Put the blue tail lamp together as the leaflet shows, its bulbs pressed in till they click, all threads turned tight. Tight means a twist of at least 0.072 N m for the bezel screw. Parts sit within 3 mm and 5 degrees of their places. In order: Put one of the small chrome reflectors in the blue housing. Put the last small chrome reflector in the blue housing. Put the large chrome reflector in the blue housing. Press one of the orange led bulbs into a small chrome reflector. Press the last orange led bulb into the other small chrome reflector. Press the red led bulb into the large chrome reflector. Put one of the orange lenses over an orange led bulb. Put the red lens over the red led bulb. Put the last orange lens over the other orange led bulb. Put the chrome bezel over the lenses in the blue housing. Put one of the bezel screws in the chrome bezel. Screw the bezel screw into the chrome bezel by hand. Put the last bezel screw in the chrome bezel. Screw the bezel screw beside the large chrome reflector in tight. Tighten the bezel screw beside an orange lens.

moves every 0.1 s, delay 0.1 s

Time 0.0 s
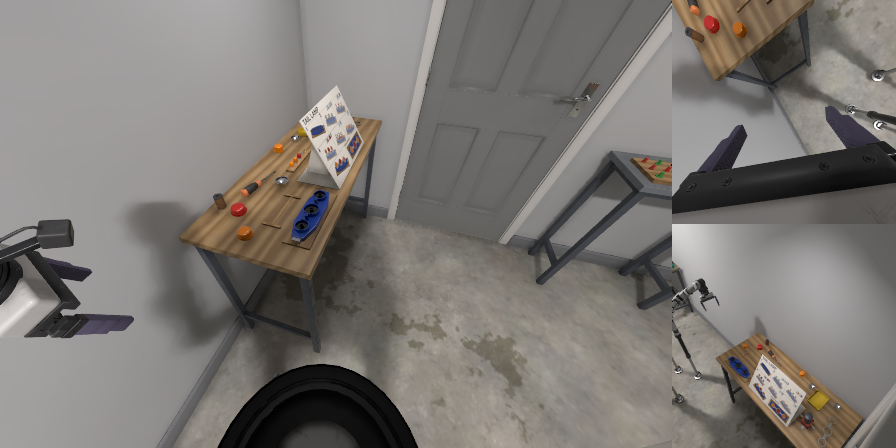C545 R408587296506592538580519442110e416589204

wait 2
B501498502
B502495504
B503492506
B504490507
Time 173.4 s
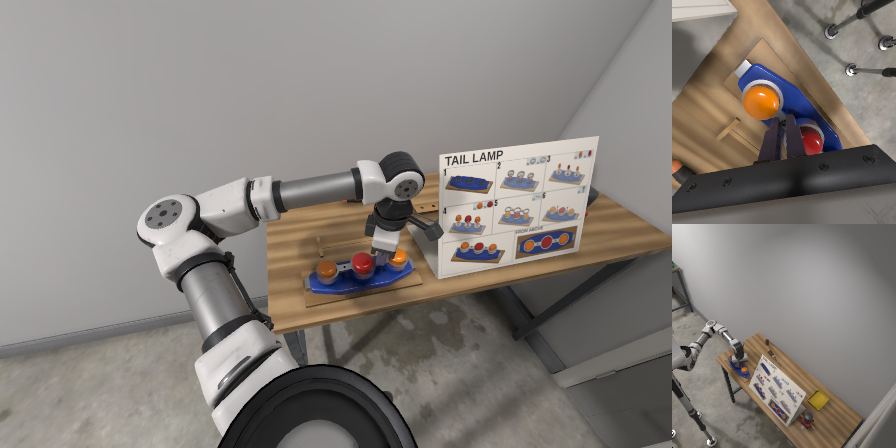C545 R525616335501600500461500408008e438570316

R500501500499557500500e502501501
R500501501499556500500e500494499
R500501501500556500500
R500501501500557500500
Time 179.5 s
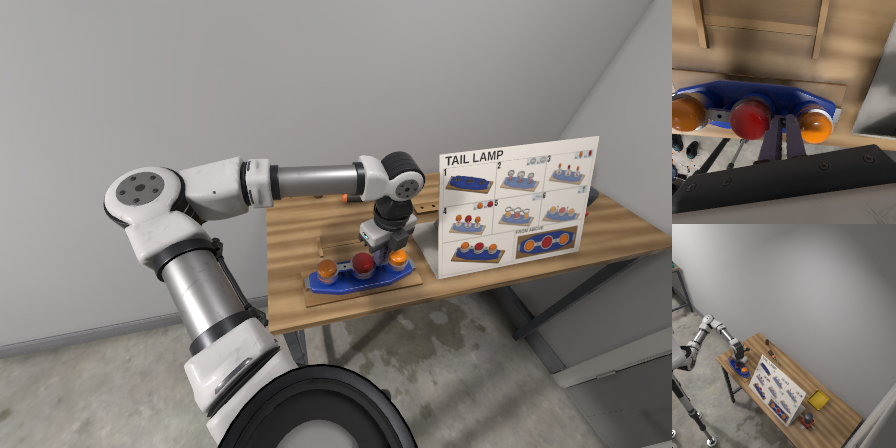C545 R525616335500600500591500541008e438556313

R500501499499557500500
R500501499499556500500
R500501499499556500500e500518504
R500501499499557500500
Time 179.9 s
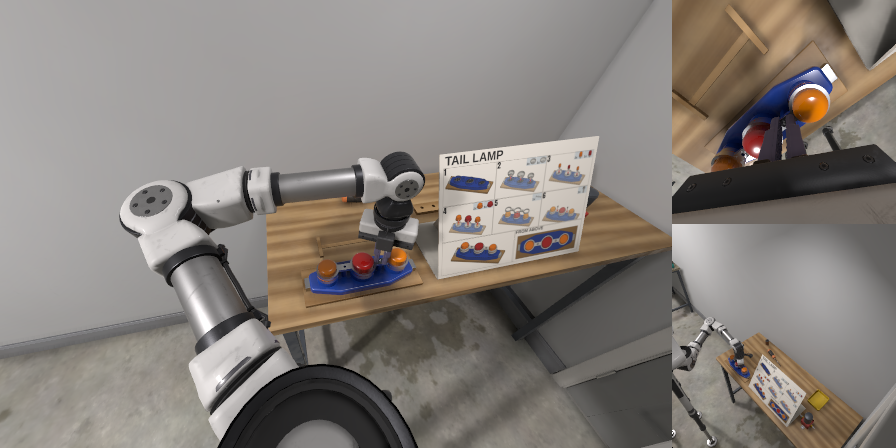C545 R525616335500600500592500461008e437562315

R500501500499557501500
R500501500499557501500
R500501500499557500500
R500501500500557500500
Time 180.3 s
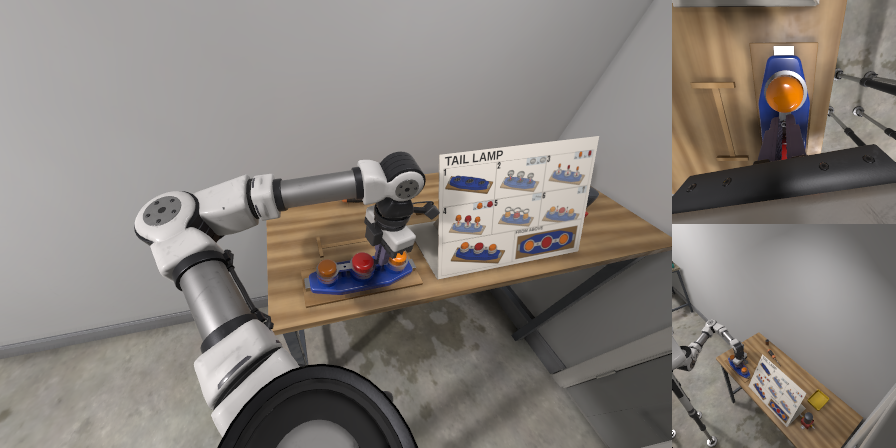C545 R525616335500600500542500409008e438569316

R500501500500556500500e501499500
R499501500499556500500e500495499
R499501500499557500500
R500501501500557501500
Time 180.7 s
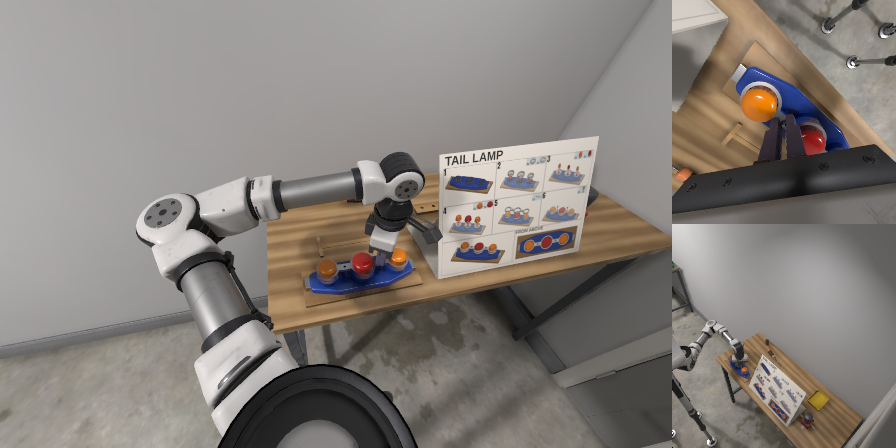C545 R525617335501600500452500412008e438570316

R500501501500557501500e501499501
R500501501500557500500e501492499
R500501501500557501500
R500501501500557501500
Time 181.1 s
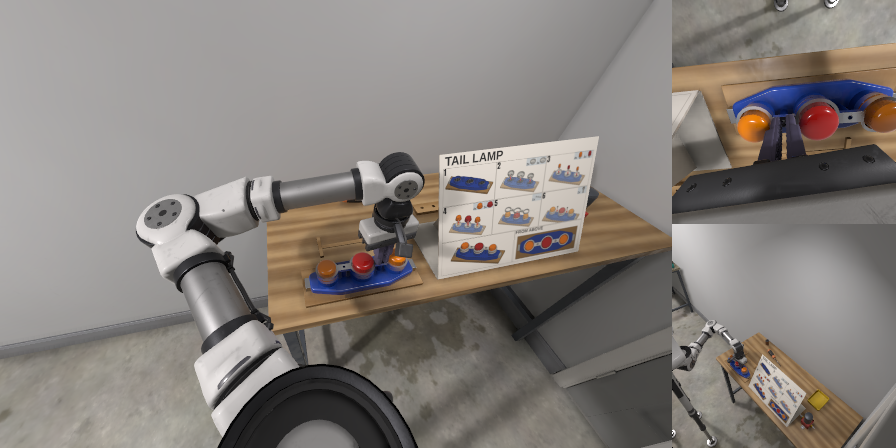C545 R525617335501600500403501477008e438570316

R500501501500557500500
R500501501499557500500e499495499
R501501501500556501500
R501501501500556501500
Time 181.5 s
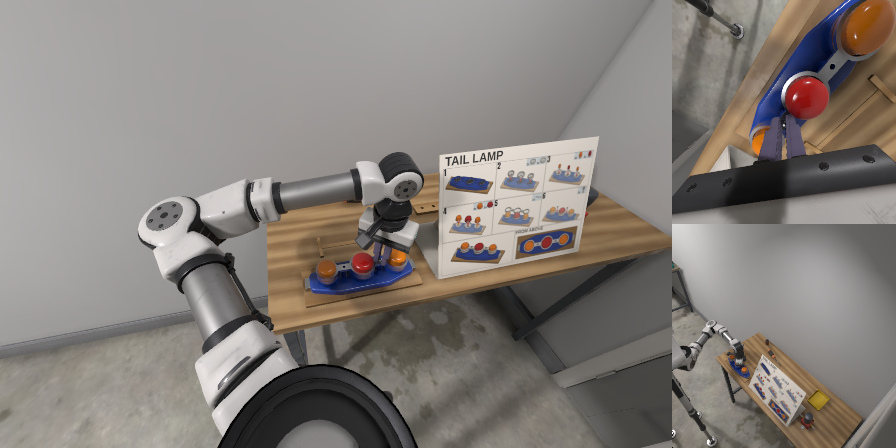C545 R525617335500600499418501557008e438571316

R501501501500553500510
R501501501500534500504
R501502501500513500500
hold
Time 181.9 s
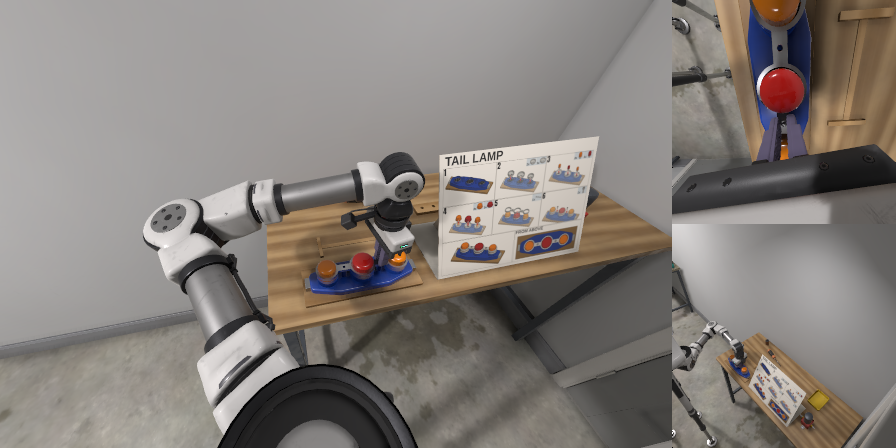C545 R525617335500600500463500593010e438573317

hold
hold
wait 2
R500496500500486500500
R500491500500472500500
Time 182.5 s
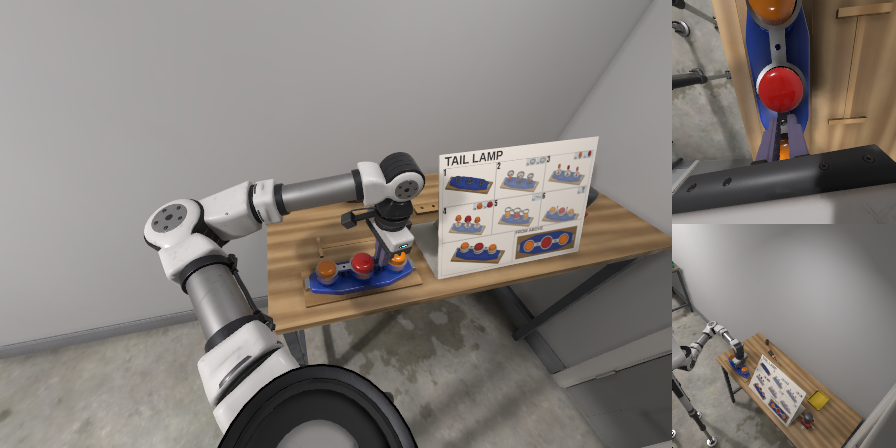C545 R525617335500600500466500594012e438573317

R499490500501466500500
R499493500501465500500
R500497501500457500500
R500499501500449500500
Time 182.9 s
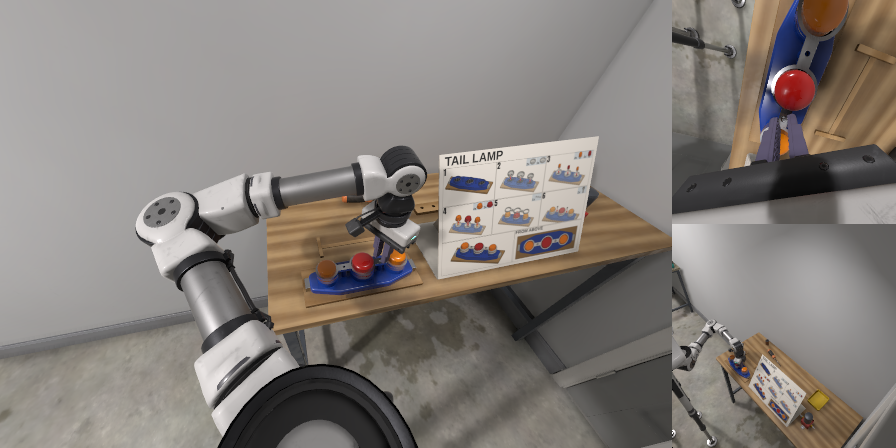C545 R525613335500600500428500569012e438568316

R500500500500445500500
R500500499501443500500
R500500500501443500500
R500500500501443499500
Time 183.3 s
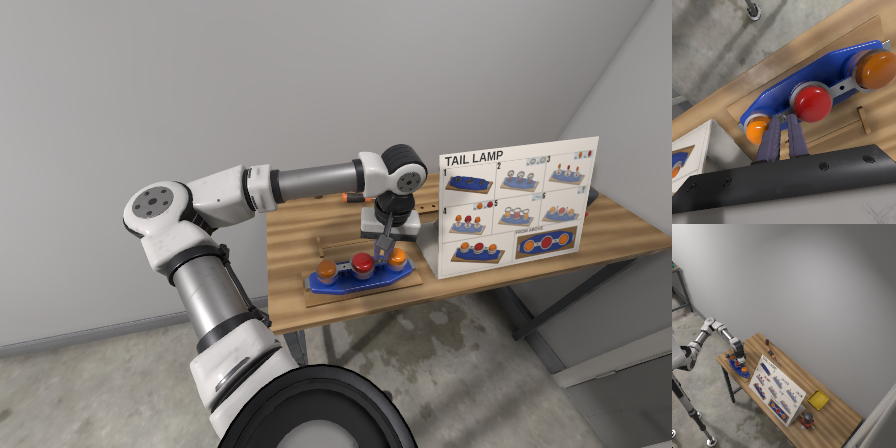C545 R525613335500600500400500509012e438562315

R500500500500443499500
R499500500500444500500
R500499500500444500500
R500500500501443500500
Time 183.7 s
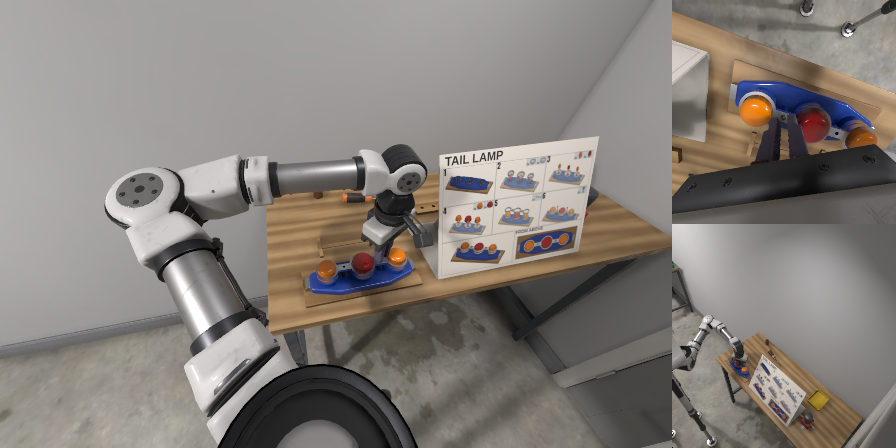C545 R525613335500600500434500425012e438555313

R500500500501443500500
R500500500501444500500e500495498
R500500500500444499500
R500500500500443499500e499504500
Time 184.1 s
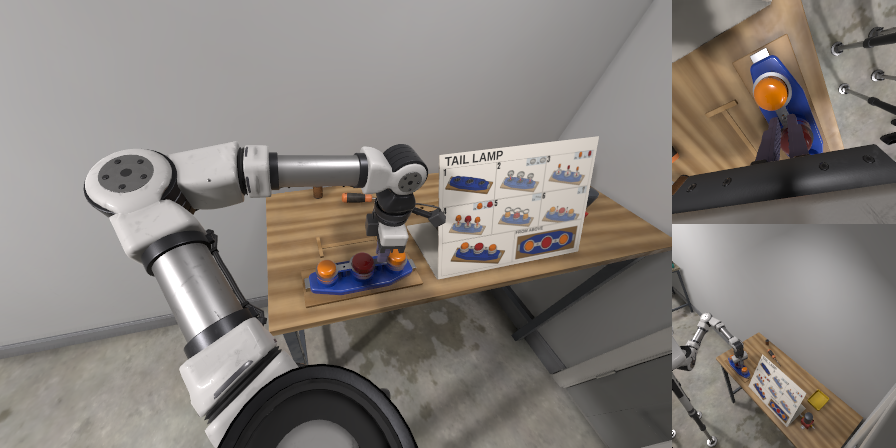C545 R525613335499600500512500401012e439549311

R500500500501443500500e500501500
R500500500501444500500e500502501
R500500500500444500500e499500500
R500500500500443500500e501498500
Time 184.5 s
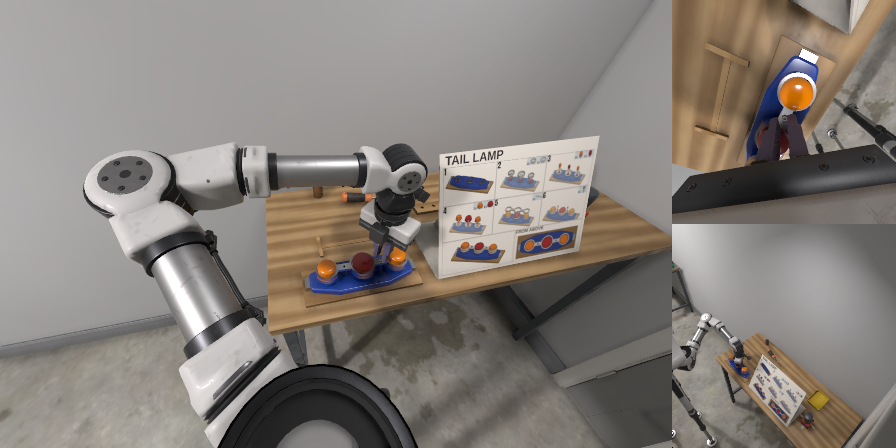C545 R525613335500600500581500442012e438549311

R500500500501443500500e501502501
R500500500501443500500
R500500500500443500500e500503501
R500500500500443500500e500502501
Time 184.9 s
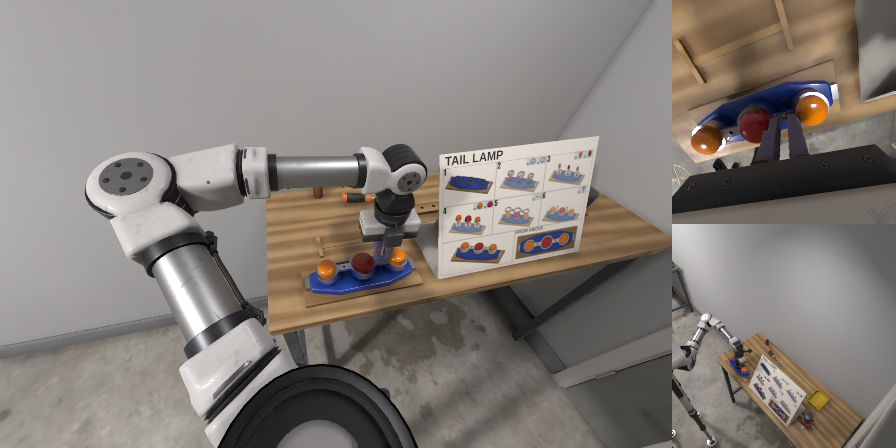C545 R525613335500600500598500521012e438548311

R500500500500444500500e501497499
R500500500501448500500e500501500
R500501500501466500500
R500504500500486500500
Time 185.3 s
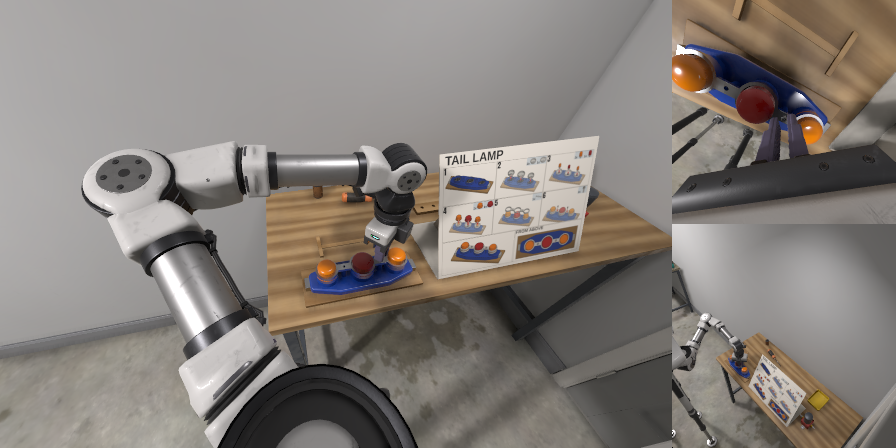C545 R525613335500600500552500586012e438549311

R500506500
R500508500
R500507500500500500500
R500505500500499500500
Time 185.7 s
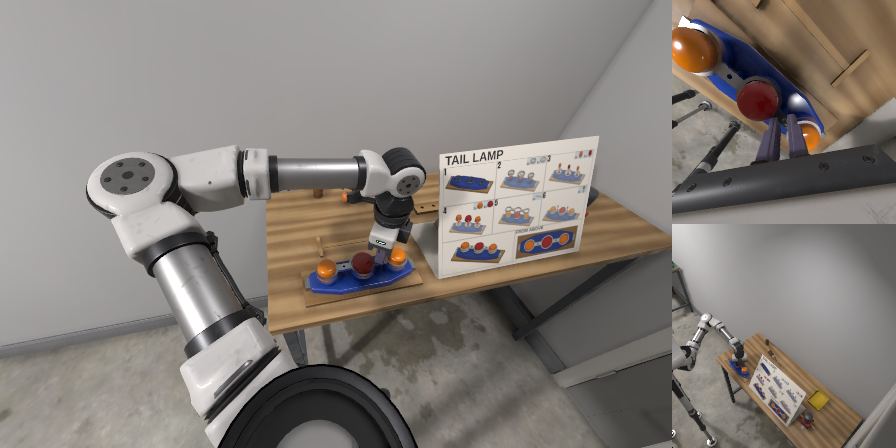C545 R525614335500600500541500591012e438550311

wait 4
R500500500500500500488
hold
hold
hold
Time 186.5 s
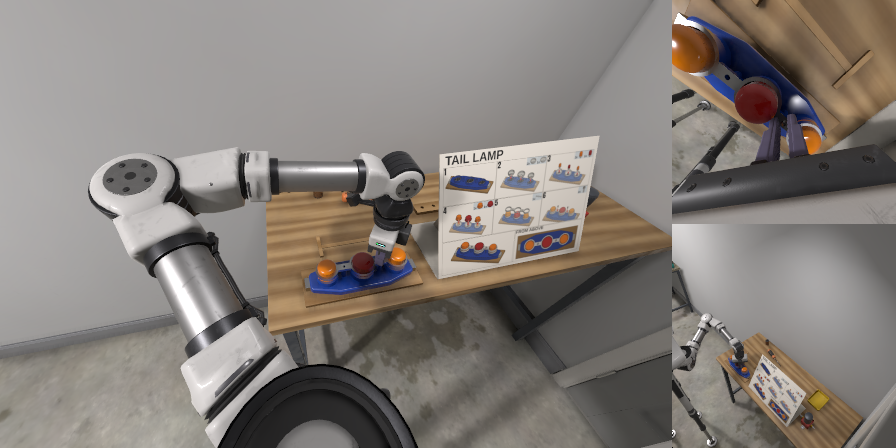C545 R525616335500600500540500592012e438550311

hold
hold
R500500500500504500500
R500500500500522500500e498510503
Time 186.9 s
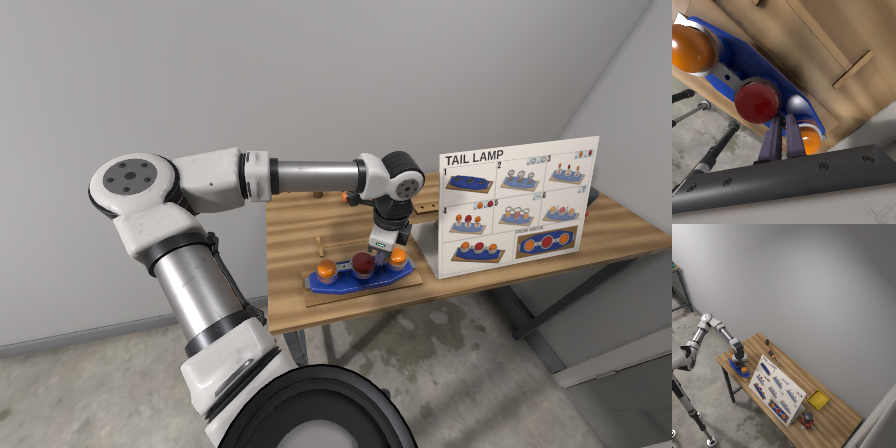C545 R525616335500600500540500592008e438550311

R500500500500541500500
R500500500500551500500
R500500500499553500500
R500500500499553500500e500518505
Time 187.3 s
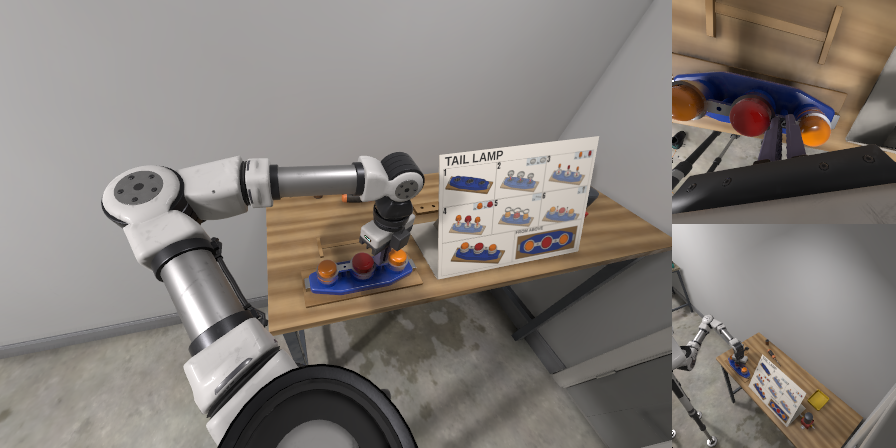C545 R525616335500600500585500553008e438555313

R500500499500551501500
R500500499500539500500
R500500499499525500500
R500500499499519500500
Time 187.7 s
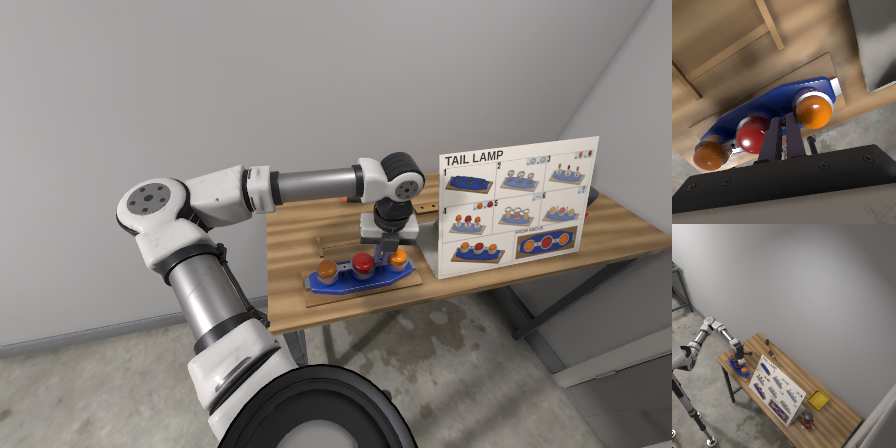C545 R525616335500600501600500492008e437561314

R500500499500518500500
R499500499500517500500
R499500499499519500500
R499500499499532501500e501511503
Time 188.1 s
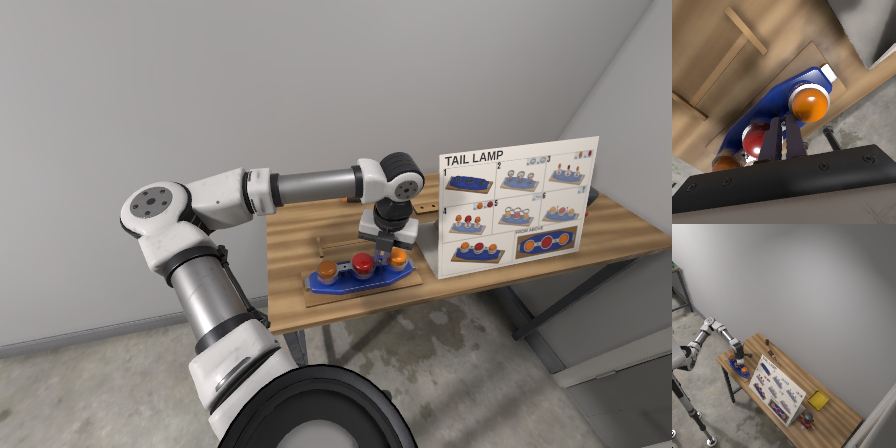C545 R525616335501600501594500466008e437563315

R500499499499543501500
R499499499499537501500
R500500500500484500500
hold
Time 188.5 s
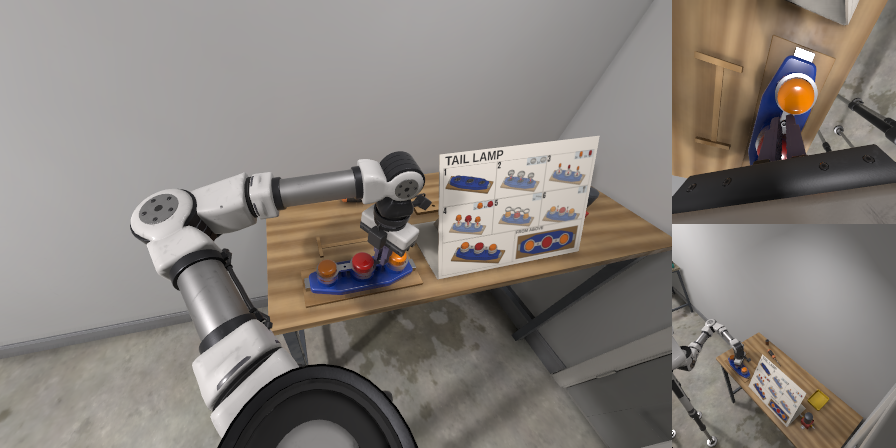C545 R525616335500600500568500427008e438567315

hold
hold
hold
R500500500500525500500
R500500500500550500500
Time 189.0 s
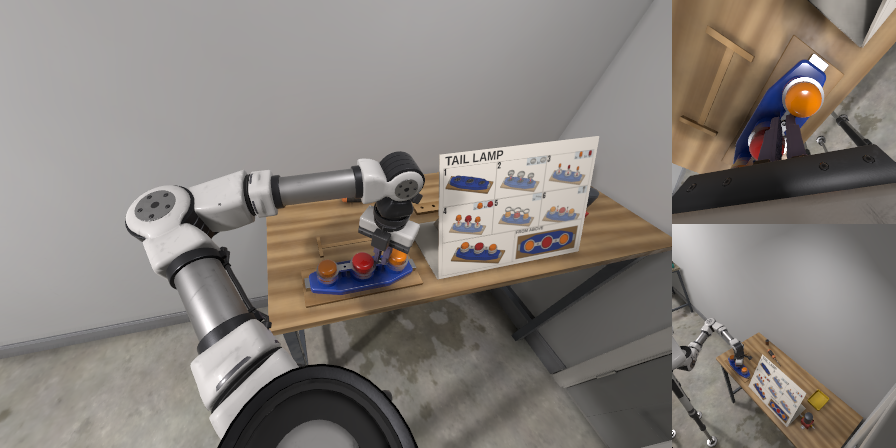C545 R525616335501600500585500447008e437565315

R500500500500560500500e501515503
R500500500500560500500
R500500500500560501500
R499500501500560501500e501496500
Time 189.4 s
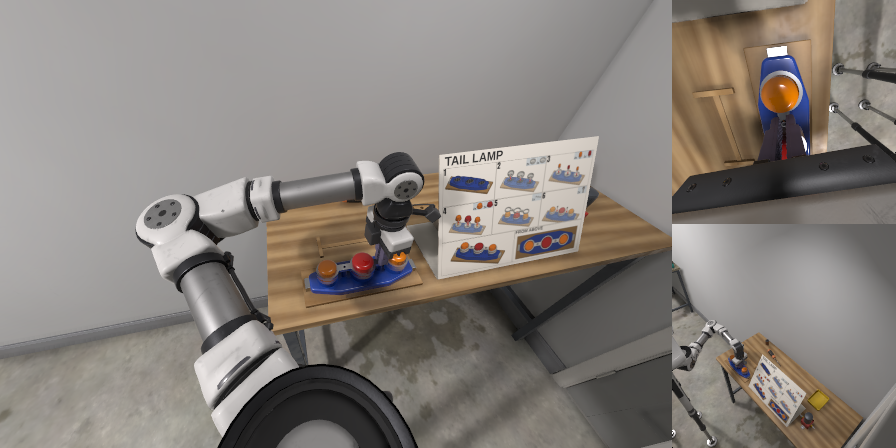C545 R525617335501600500522500402008e438571316

R499500501500560500500
R499500501500560500500
R500500501500560501500
R500500501501560501500e499493499
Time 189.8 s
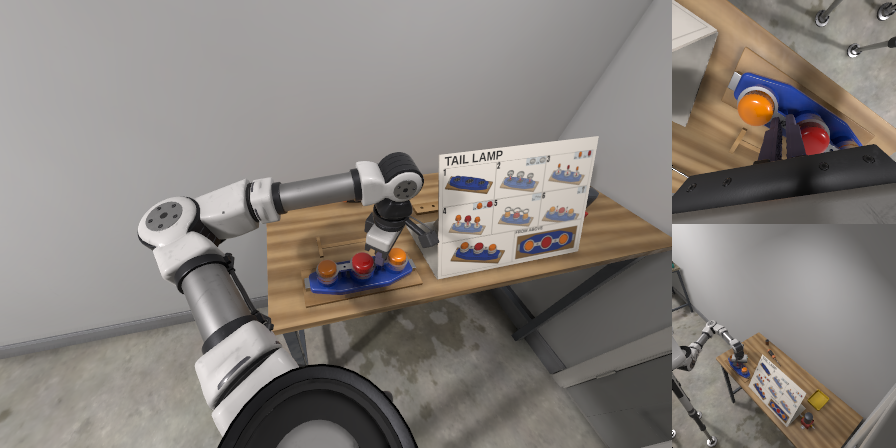C545 R525616335501600500438501421008e438572316

R500500502501561500500e499491498
R500500502500561500500
R500501502500560500500
R501501501500560500500e501495500
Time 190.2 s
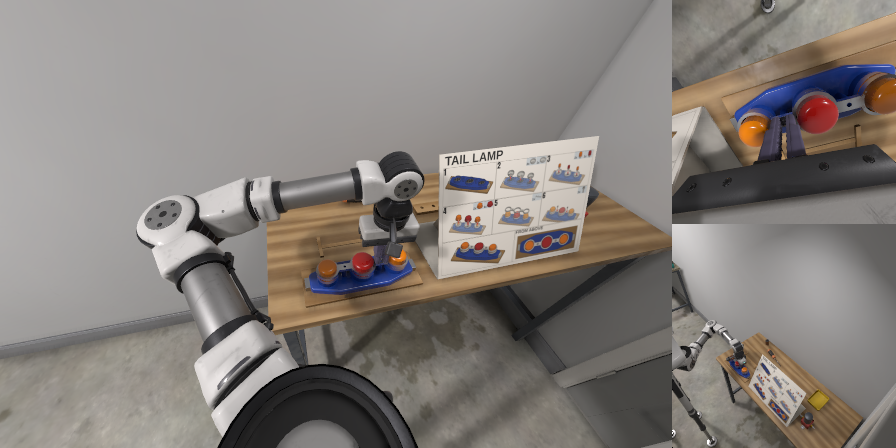C545 R525616335501600500400501498008e438571316

R500501500500561501500
R500501500500557501500
R500501500500536500500
R500501500500514500510
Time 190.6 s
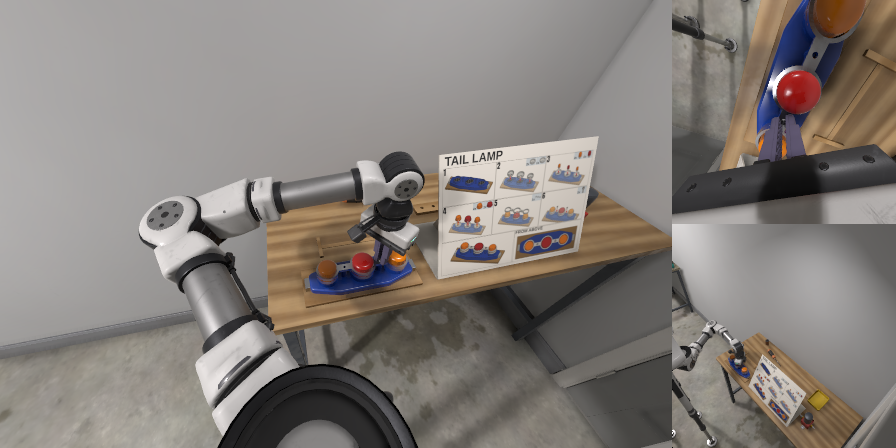C545 R525616335500600500433500575007e438572317

R499501500500503500505
hold
hold
hold
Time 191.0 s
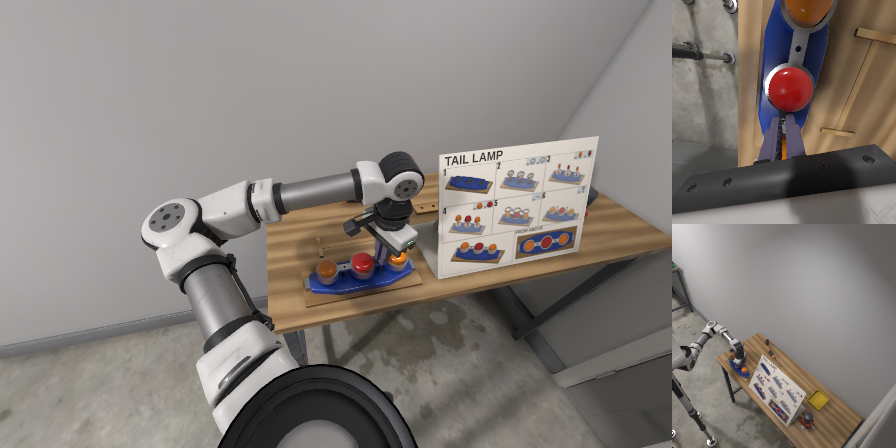C545 R525616335501600500443500582007e438572317

hold
hold
hold
R500489500
R502479503500496499500
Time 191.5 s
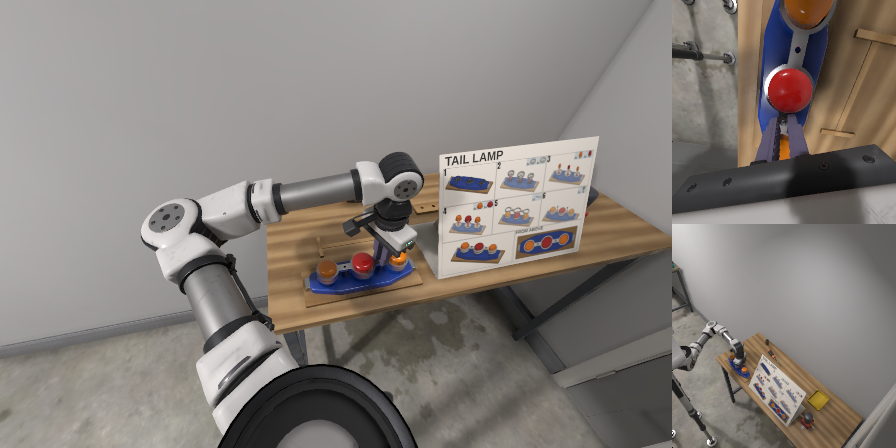C545 R525616335501600500443500582012e438572316

R508478519500480495500
R514486537500463489500
R518494549498454486500
R520501553496451485508
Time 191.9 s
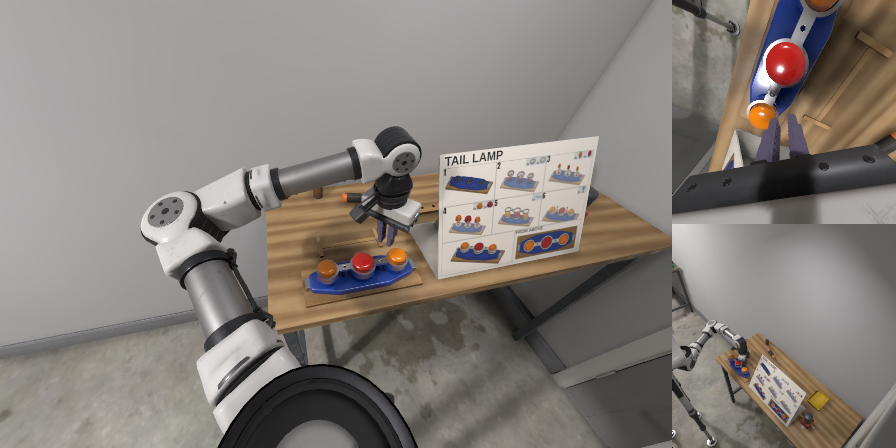C545 R529608346511599502418508557012e439569317

R522505554494451484500
R523507553491451484500
R524509552488452483500
R525510552486453483500
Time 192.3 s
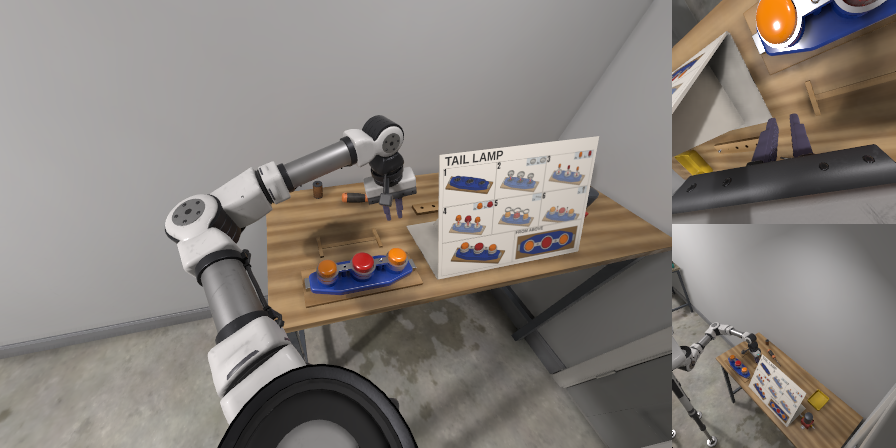C545 R539610368531595504406531487020e444574321

R526511551484453483500
R529511550482454482500
R535509545480456481500
R542507539477457481500
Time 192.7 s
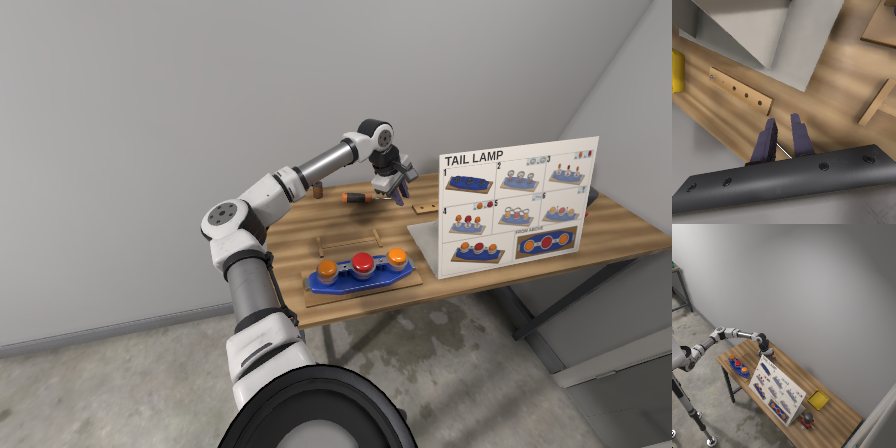C545 R550614390550586508446538425020e453581327

R549504531474459481500
R554502523474462481500
R557500515480471485500
R558498510486481490500
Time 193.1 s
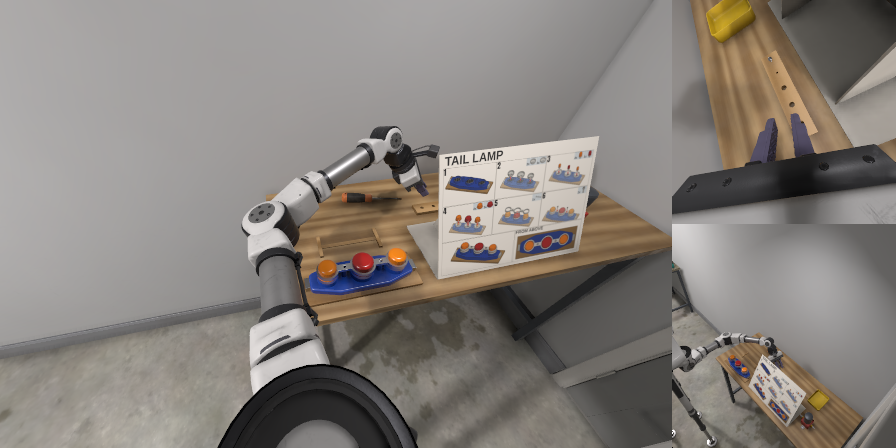C545 R571616402566574510505510401020e467587332

R558498506493491495500
R557499503
R554502502
R549505502
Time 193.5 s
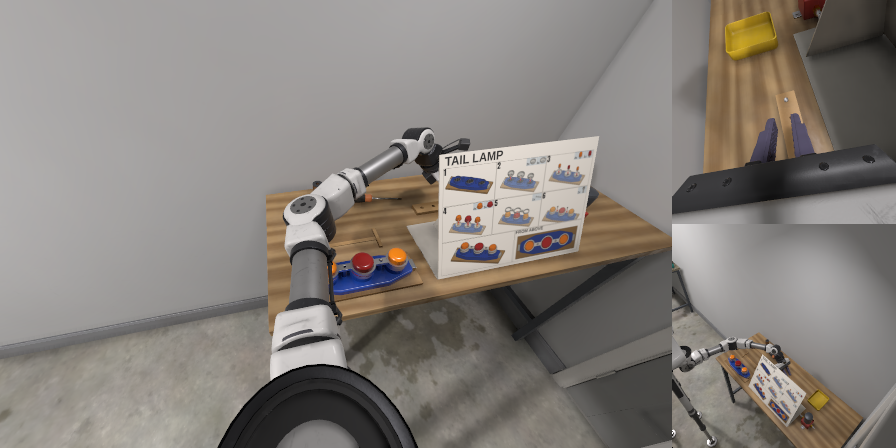C545 R595615404570571511516499401020e486586336

R535510501
R521512500
R509509500
hold
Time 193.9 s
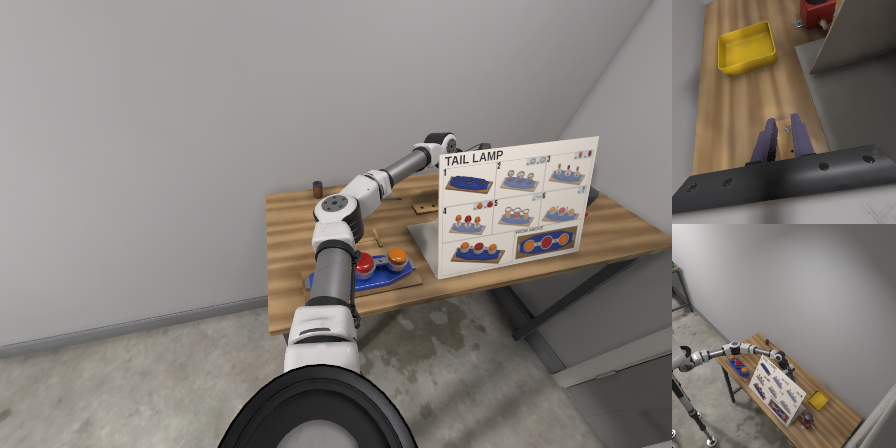C545 R608619405570571511516499401020e501586337

hold
hold
R500509501
R500517501
R500519500
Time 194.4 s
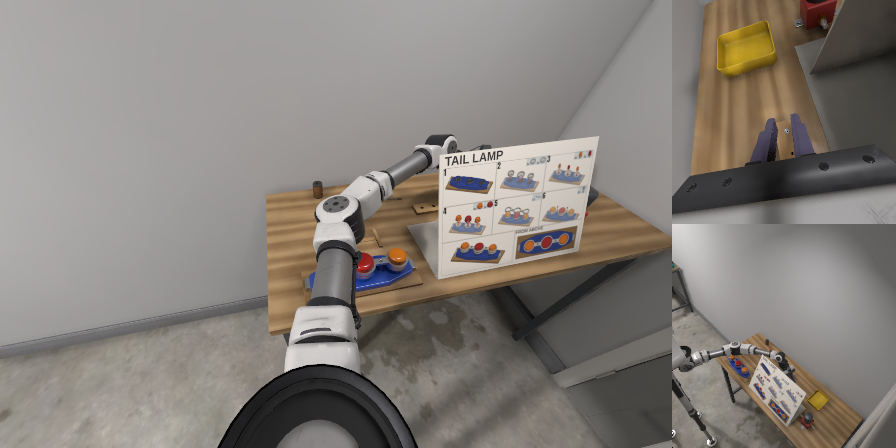C545 R608621405570571512517500401020e501587337

R500514500
hold
R500502500
R500500500501500500480
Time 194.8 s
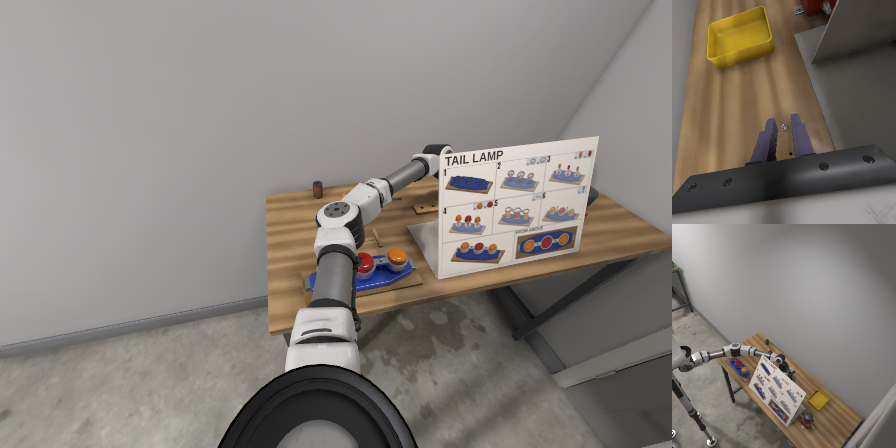C545 R608627405570571511516500401020e501590336

hold
hold
hold
hold
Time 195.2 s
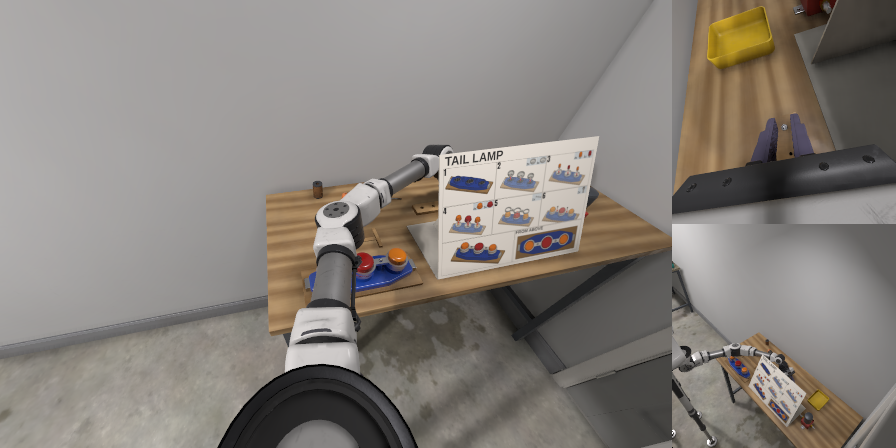C545 R608627405570571512516501401012e501590336

hold
hold
hold
R500490500
R496480499
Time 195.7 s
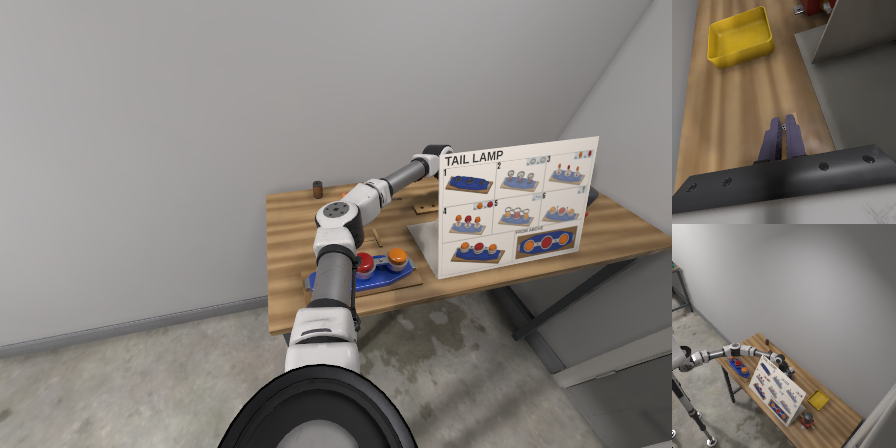C545 R608626405570571512516501401008e501590336

R480479496500499500500
R462486492499498500500
R450494489499498499500
R448498487500498500500
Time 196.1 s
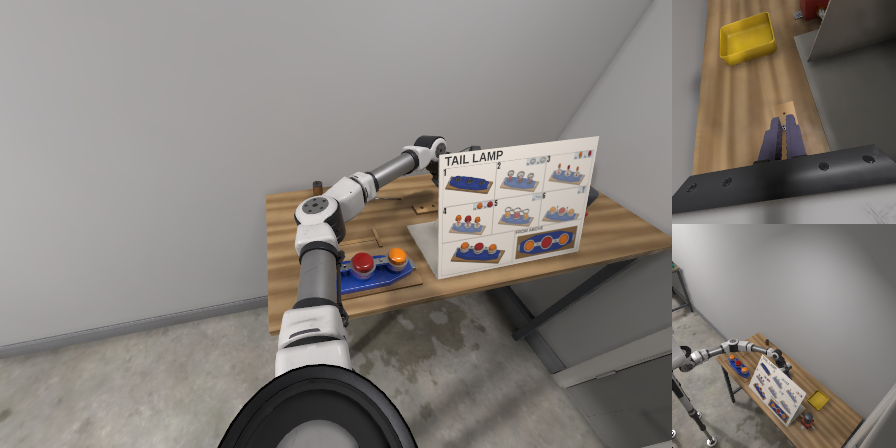C545 R597619403569571514519501402008e491587337

R448500485500498500500
R448500483499498500500
R449499480499498500500
R451498477499498500500
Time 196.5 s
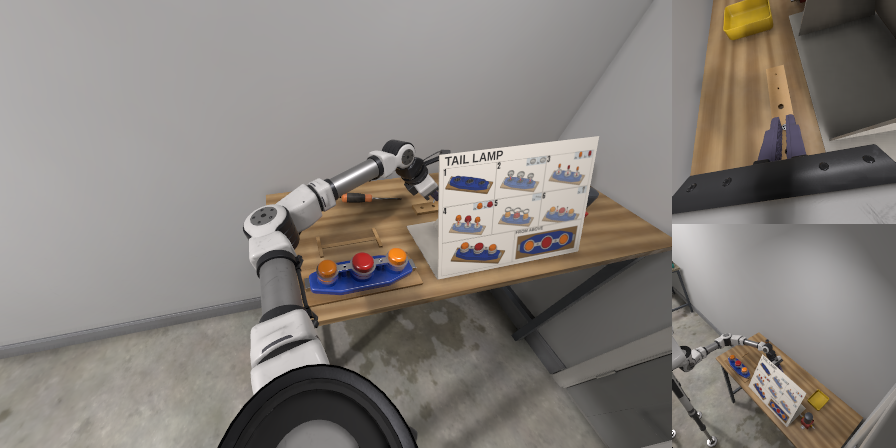C545 R575618396569570516522501403008e467589332

R453497474499498500500
R454497471499498500500
R455497468500498500500
R457496467
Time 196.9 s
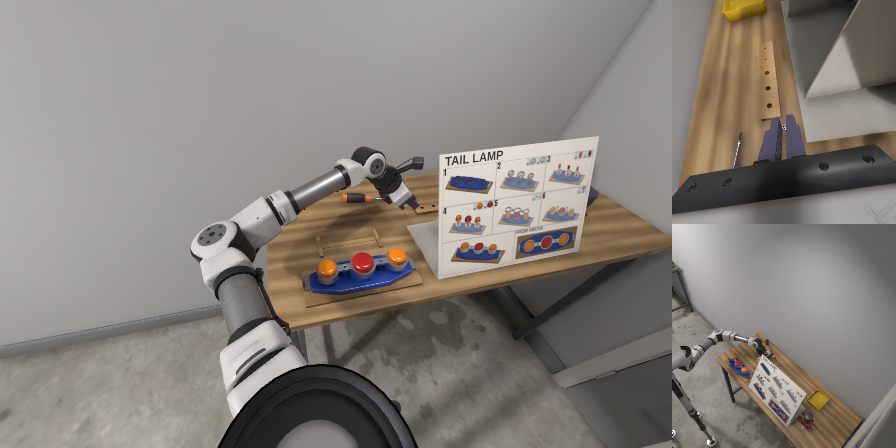C545 R555617385568570519526501403008e446590322

R458494466499499500500
R459493466499498500500
R459493465499498500500
R460492464499498500500
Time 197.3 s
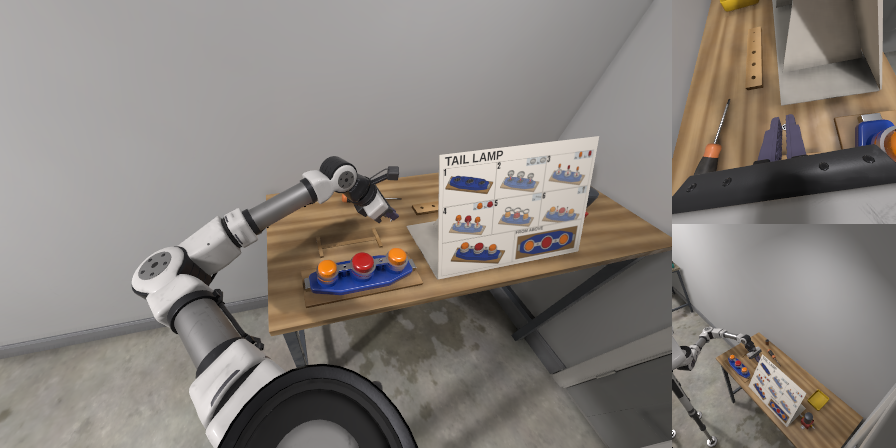C545 R537614371568570521529501404008e429591307

R460490464
R461489464
R461489464500500500500
R462490463
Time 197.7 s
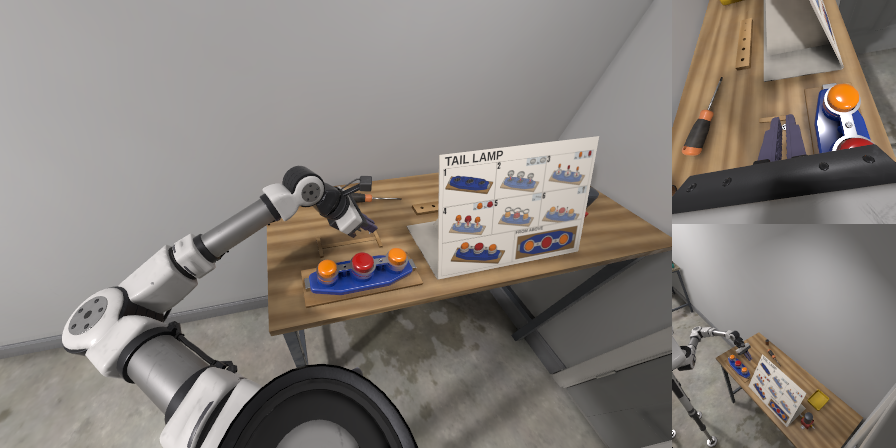C545 R520610355567571522531501405008e416592288

R464491465
R467495468e489512454
R475500476
R485505485
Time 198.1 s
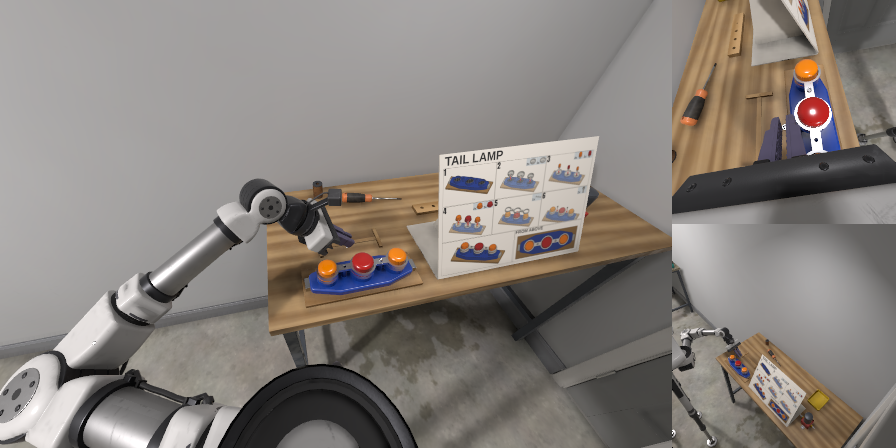C545 R505607341567570523531502405008e409595267

R493504493
hold
hold
hold
R502501493
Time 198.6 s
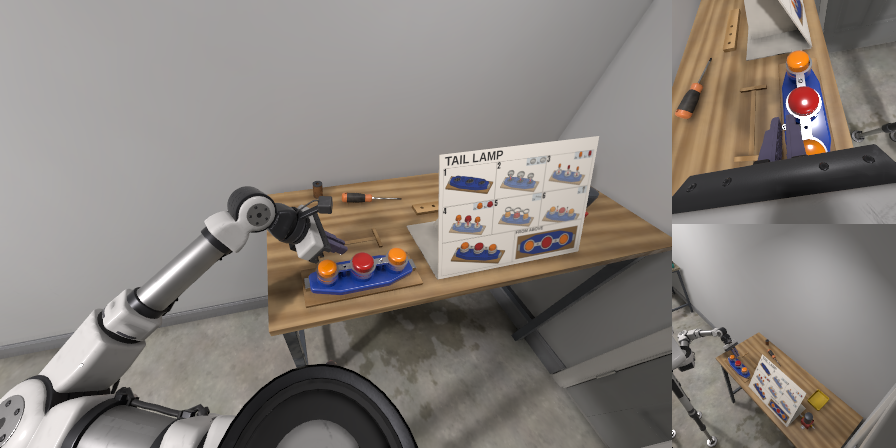C545 R503608339567571522531501405008e408597261

R504501486499500500500
R505502483
R505504485
R503506491
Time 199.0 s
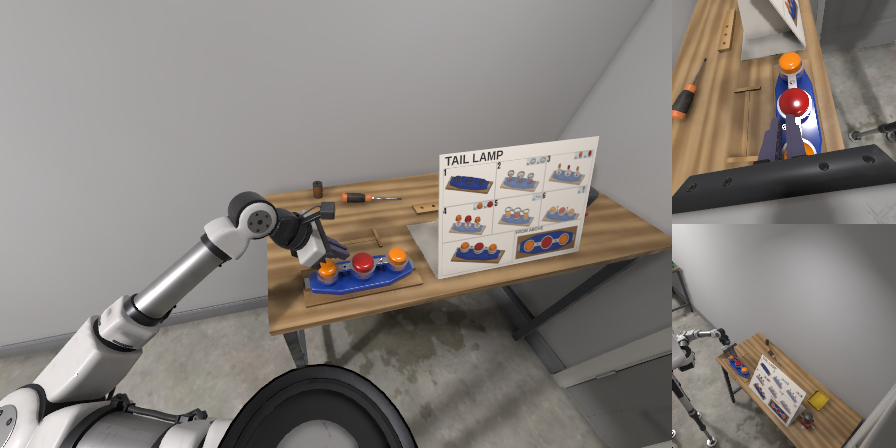C545 R504609334567571522531500405008e408598258

R502507496
R500507499
R500506500
R500504500
